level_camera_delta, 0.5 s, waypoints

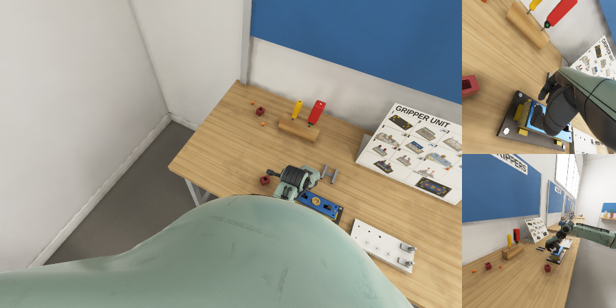R 289 880 353, 12 98 -19, 65 7 76, 6, tips 22 38 129, 24 74 131, 8 52 89, -13 48 79. Base. Camera 942, 0 86 51, 100 0 0

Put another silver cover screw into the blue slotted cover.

R502482498500500500510t500493500i499507500m500500501r500500501 B500500500
